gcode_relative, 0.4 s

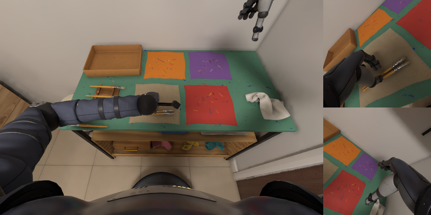R 552 -261 1177, 0 0 -100, 100 0 0, 96, tips 15 -12 123, 21 106 124, 4 106 125, -13 107 122, -28 104 102. L 480 33 815, 0 0 -100, -100 3 0, 18, tips 15 -30 124, 24 -63 125, 6 -63 125, -10 -40 66, -22 -40 59. Base. Head 0 58. Camera 119 0 1403, 53 0 -85, 0 -100 0

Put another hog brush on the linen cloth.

T2 G91 G1 X6.1 Y40.8 Z36.4 A0.0 B-1.4 C-0.5 S18.7
